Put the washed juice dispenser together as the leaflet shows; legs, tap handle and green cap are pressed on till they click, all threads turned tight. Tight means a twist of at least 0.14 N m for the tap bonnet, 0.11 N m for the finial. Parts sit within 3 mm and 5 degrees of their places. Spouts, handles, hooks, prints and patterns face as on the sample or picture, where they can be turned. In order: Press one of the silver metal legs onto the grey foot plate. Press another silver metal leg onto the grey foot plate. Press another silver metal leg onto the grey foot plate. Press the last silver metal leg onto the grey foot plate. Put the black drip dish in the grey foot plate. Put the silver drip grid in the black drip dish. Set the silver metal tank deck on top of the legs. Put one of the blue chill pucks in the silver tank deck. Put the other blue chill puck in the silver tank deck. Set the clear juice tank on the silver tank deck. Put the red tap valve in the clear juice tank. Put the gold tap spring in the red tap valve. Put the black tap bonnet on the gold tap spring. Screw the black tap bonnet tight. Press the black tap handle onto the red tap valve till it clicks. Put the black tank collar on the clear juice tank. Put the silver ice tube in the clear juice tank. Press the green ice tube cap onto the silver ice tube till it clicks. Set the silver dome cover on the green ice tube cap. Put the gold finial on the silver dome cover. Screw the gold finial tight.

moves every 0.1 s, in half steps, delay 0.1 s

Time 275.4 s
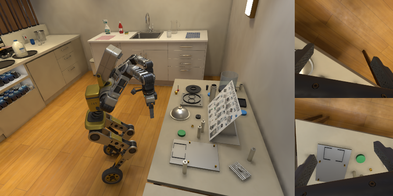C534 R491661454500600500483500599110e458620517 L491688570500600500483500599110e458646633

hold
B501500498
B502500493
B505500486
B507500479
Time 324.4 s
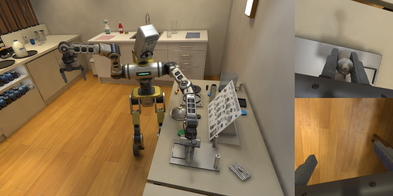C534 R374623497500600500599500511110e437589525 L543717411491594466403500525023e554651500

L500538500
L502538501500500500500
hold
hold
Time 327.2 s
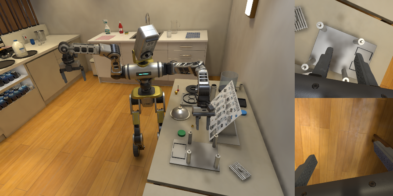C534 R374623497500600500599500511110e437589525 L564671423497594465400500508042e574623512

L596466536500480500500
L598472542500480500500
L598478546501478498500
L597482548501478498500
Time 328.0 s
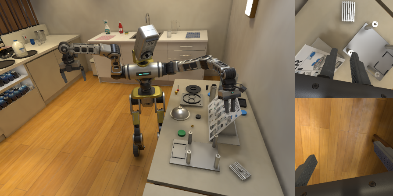C534 R374623497500600500599500511110e437589525 L606661443508594467403500475026e592621531

L589496567500478500500
L585498569501476498500
L582498572501476498500
L581500574500476500500e529530548
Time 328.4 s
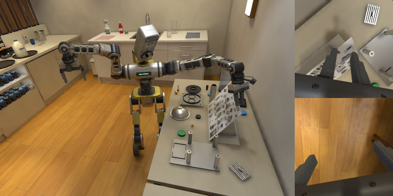C534 R374623497500600500599500511110e437589525 L625660458514594469409500458026e600624543

L579502577500478500500
L575504580500478500500
L571502582500478500500
L570504586503478499500
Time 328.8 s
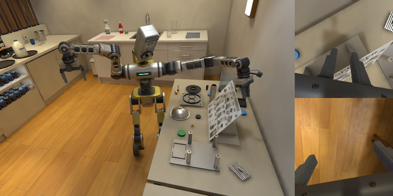C534 R374623497500600500599500511110e437589525 L643660476519594471418499443026e606631554

L567508586503478499500
L564510587500478500500
L562510591500480500500
L559512593501482498500
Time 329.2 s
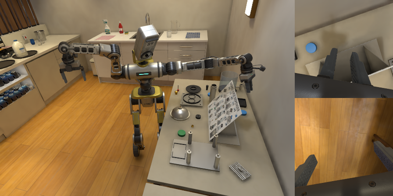C534 R374623497500600500599500511110e437589525 L657662495523594475428499430026e610638564

L554514593501482498500
L551516594500482500500
L548520597502482501500
L545522597503482499500
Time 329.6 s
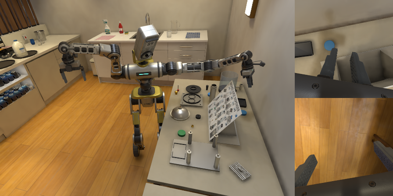C534 R374623497500600500599500511110e437589525 L669665516527594478439499421026e610648572

L540524597501484498500
L536530597500484500500
L533536598500486500500e491530541
L529542598503486499500
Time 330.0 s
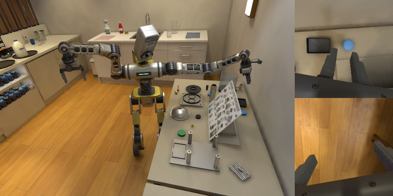C534 R374623497500600500599500511110e437589525 L678671538529594481449499414026e610657579

L525550593503486499500
L521558587501488498500
L515568581501490498500e480536549
L512576575500490500500
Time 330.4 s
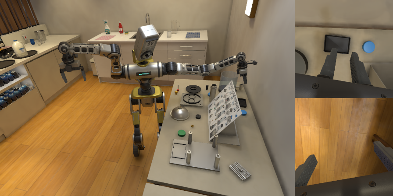C534 R374623497500600500599500511110e437589525 L683683558531594485457500410026e607664588

L509586562500490500500
L508594548500492500500
L504596534500492500500e478540515
L504590523500494500500e481538506
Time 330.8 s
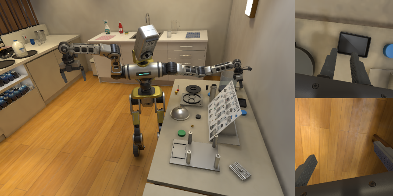C534 R374623497500600500599500511110e437589525 L685703571532594487464500407026e602671597

L503576511500496500500e486530501
L502560505500496500500e489522499
L501540503
L502524501
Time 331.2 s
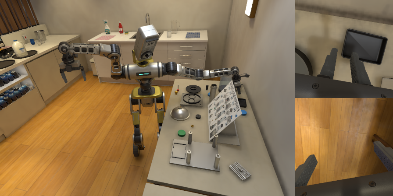C534 R374623497500600500599500511110e437589525 L685718573532594488467500406026e599678597

L500510500
L500502500
hold
hold
Le501492507
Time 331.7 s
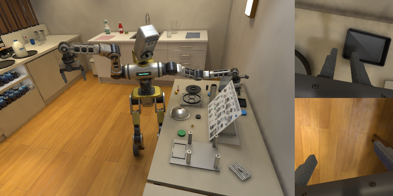C534 R374623497500600500599500511110e437589525 L685720573532594488467500406026e598679597

Le502482517
Le503472524
Le504466525
Le504464523
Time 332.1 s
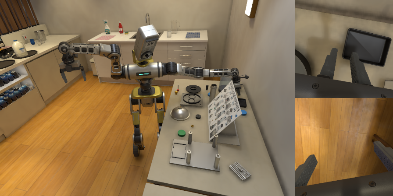C534 R374623497500600500599500511110e437589525 L685720573532594489467500406026e599675600

Le506462519
Le505460516
Le507460513
Le506460510
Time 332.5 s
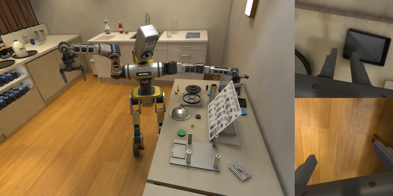C534 R374623497500600500599500511110e437589525 L685720573532594489467500406026e600667604

Le505460507
Le507458504
hold
Le499486502
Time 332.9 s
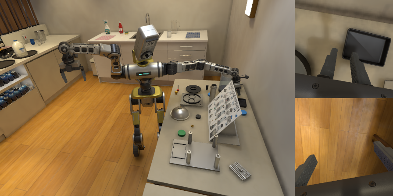C534 R374623497500600500599500511110e437589525 L685720573532594489467500406026e601658606

hold
hold
hold
L504506497
L507516495
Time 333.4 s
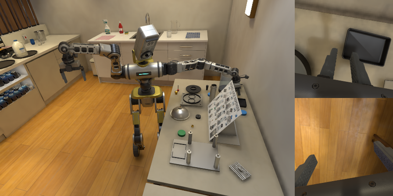C534 R374623497500600500599500511110e437589525 L685720573532594488467500406026e602656606

L514530492
L516540491
L518542492501502498500
L515538492
